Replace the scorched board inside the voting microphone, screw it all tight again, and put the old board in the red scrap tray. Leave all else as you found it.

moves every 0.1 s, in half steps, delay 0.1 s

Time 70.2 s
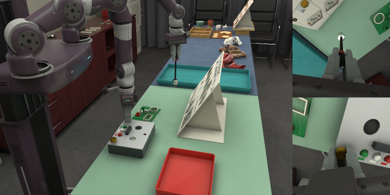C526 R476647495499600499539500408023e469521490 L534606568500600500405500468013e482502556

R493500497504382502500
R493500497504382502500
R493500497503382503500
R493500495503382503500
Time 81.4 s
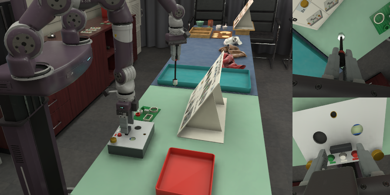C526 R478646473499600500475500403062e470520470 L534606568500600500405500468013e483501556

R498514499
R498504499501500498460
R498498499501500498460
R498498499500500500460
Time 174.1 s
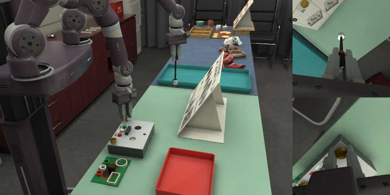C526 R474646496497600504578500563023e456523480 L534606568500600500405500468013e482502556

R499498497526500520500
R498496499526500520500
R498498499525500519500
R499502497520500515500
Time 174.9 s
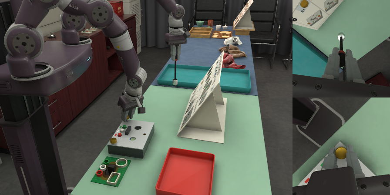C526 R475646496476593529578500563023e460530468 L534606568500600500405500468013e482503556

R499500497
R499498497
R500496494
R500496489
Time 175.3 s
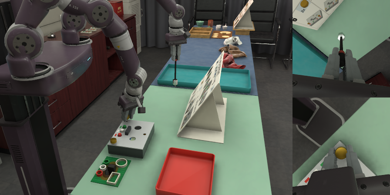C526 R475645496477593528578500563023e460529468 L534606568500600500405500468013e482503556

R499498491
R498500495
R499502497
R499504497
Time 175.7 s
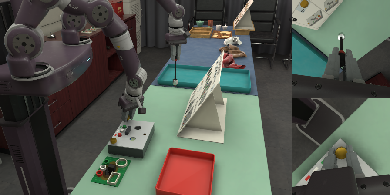C526 R475646494477593528578500563023e460529467 L534606568500600500405500468013e482503556

R498506499
R498510499
hold
hold
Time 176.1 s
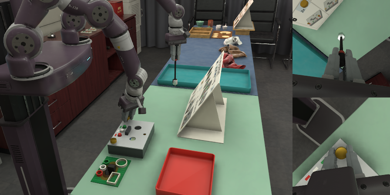C526 R475646494476593528578500563023e461530467 L534606568500600500405500468013e482503556

R498504499
R498498499499500497500
hold
hold
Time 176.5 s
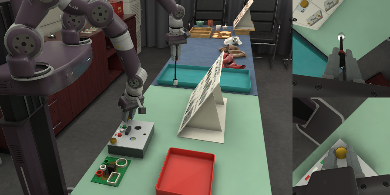C526 R476646495477593528578500563023e460529467 L534606568500600500405500468013e482503556

hold
hold
R499500497
hold
hold
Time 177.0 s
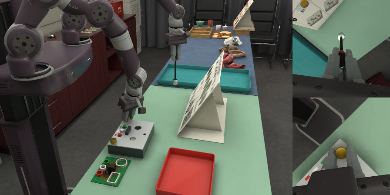C526 R475646495477593528578500563023e460529467 L534606568500600500405500468013e482503556

hold
hold
R498500499
hold
hold
hold
hold
hold
hold
R496500498
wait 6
R497500497
hold
hold
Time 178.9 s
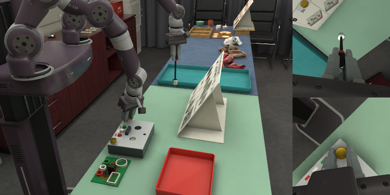C526 R475646494477593528578500563023e460529467 L534606568500600500405500468013e482503556

hold
hold
R498502499
hold
R498506499
R498510499
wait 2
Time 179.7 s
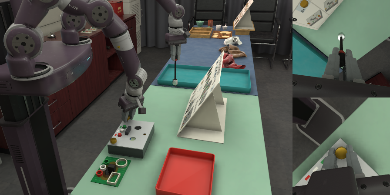C526 R475646494477593528578500563023e460530467 L534606568500600500405500468013e482503556

R498504499
R498498499
R498496499
hold
hold
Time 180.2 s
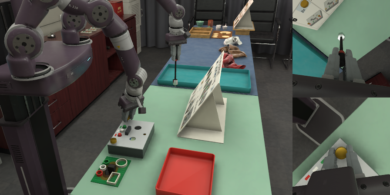C526 R476645494477593528578500563023e460529467 L534606568500600500405500468013e482503556

R498500499
hold
R501500498
hold
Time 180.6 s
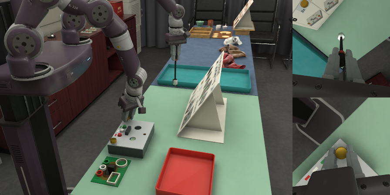C526 R476646495477593528578500563023e460529467 L534606568500600500405500468013e482503556

hold
R500500500
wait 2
R498500499
R497500501
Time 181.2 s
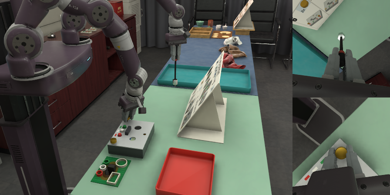C526 R476646495477593528578500563023e460529467 L534606568500600500405500468013e482503556

hold
hold
R496500498
hold
R497498497
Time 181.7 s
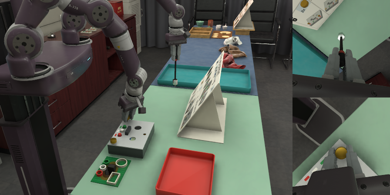C526 R475646495477593528578500563023e460530468 L534606568500600500405500468013e482503556

hold
R495498496
hold
hold
R496498494
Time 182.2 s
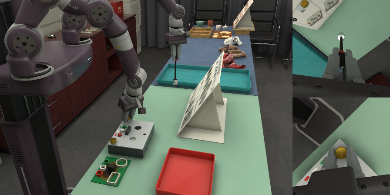C526 R475646495478593528578499563023e460529467 L534606568500600500405500468013e482503556

R498498495
hold
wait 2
R500498496
R500500496
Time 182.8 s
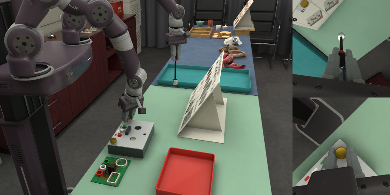C526 R475646495477593529578500563023e460530467 L534606568500600500405500468013e482503556

R499502497
R499504497
R499506497
R499506497
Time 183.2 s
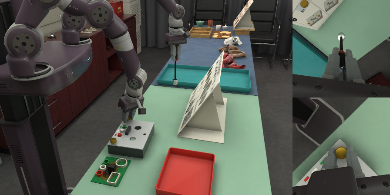C526 R475646495477593528578500563023e460530467 L534606568500600500405500468013e482503556

hold
hold
R499498497
R498492499
R497490501
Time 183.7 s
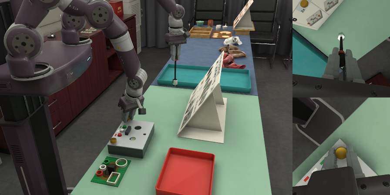C526 R475646495477593528578500563023e460530468 L534606568500600500405500468013e482503556

R495494502
hold
hold
R500500500
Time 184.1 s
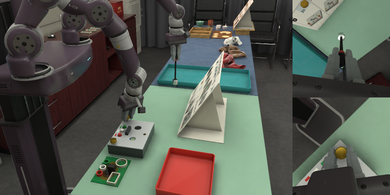C526 R475645495477593528578500563023e460529468 L534606568500600500405500468013e482503556

R501500498
R501500498
hold
R497498501
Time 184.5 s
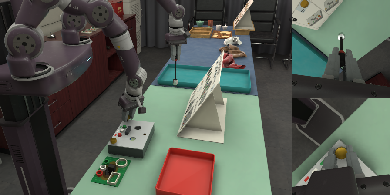C526 R476646495477593528578500563023e460530468 L534606568500600500405500468013e482503556

R497498501
R497498501
R497498501
R495498502
hold
